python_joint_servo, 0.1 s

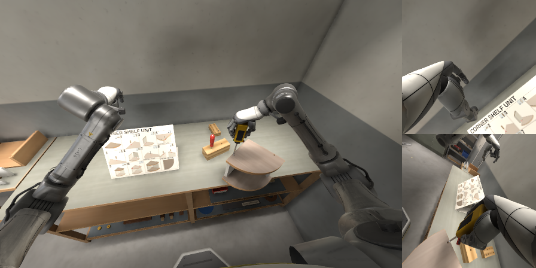R joints 27 47 -6 124 82 -91 -18, 544 -254 367, 2 3 -100, 35 94 4, 35, tips 14 23 134, 26 74 135, 7 75 135, -11 72 131. L joints 38 36 -22 122 11 -89 35, 690 254 468, 42 13 -90, -91 9 -41, 42, tips 12 -11 131, 16 -91 132, 7 -47 80, -11 -44 71. Torso joints 931. Base. Head -9 45. Camera 134 -13 812, 70 -11 -70, -16 -99 0
right.servo_j([0.463, 0.828, -0.111, 2.159, 1.434, -1.590, -0.320])
right.gripper.move(0.035)
right.move_thumb(0.014, 0.023, 0.134)
right.move_index(0.026, 0.074, 0.135)
right.move_middle(0.007, 0.075, 0.135)
right.move_ring(-0.011, 0.072, 0.131)
left.servo_j([0.655, 0.635, -0.391, 2.128, 0.193, -1.553, 0.614])
left.gripper.move(0.042)
left.move_thumb(0.012, -0.011, 0.131)
left.move_index(0.016, -0.091, 0.132)
left.move_middle(0.007, -0.047, 0.080)
left.move_ring(-0.011, -0.044, 0.071)
torso.move(0.931)
base.move(0.000, 0.000, 0.000)
head.move(-0.160, 0.779)

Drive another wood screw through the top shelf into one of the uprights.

right.servo_j([0.454, 0.821, -0.121, 2.146, 1.423, -1.584, -0.331])
right.gripper.move(0.020)
right.move_thumb(0.016, 0.072, 0.112)
right.move_index(0.022, 0.045, 0.124)
right.move_middle(0.006, 0.058, 0.129)
right.move_ring(-0.011, 0.065, 0.129)
left.servo_j([0.659, 0.634, -0.392, 2.122, 0.195, -1.552, 0.613])
left.move_index(0.016, -0.091, 0.131)
torso.move(0.930)
